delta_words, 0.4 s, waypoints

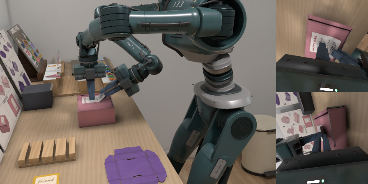R -144 369 1181, -89 46 0, 46 88 8, 8. L -191 378 1175, -1 100 0, 98 1 20, 0. Base. Camera 451, -2 30 95, 100 5 0

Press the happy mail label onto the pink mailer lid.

R right 12 up 23 away 53 tipaway 1 ccw 1 tipright 4 open 40 L right 3 up 7 open 42 B500500500
